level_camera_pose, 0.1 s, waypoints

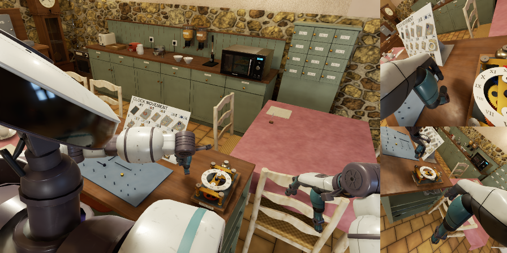R 385 587 511, 0 100 0, -21 0 98, 119, tips 21 -14 152, 30 130 154, 6 130 155. L -2 734 853, 6 100 -2, 29 -3 -96, 10, tips 24 -36 133, 26 -79 136, 9 -54 93. Base. Camera 837, 2 50 86, 100 -3 0
R596647378500600500479500598119t500500500i500500500m500500500 L500684463506600498529497404010t500500500i500500500m500500500 B500500500

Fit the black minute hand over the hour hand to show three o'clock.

R596647378500600499479501598119 L492684465505600498535497406009t500499500
